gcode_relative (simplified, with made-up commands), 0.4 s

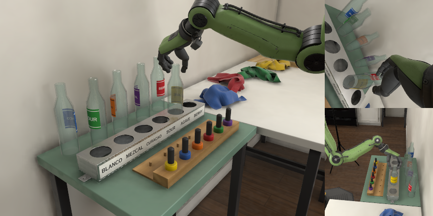R 536 -428 1019, -5 -51 -86, 100 -10 0, 33, tips 15 23 124, 22 71 126, 4 71 125, -12 71 122. Base. Camera 330 396 1237, 27 -88 -38, -96 -29 -1

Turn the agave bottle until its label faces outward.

G91 G1 X-0.2 Y1.0 Z-0.1 A-2.3 B0.2 C3.7 S32.5
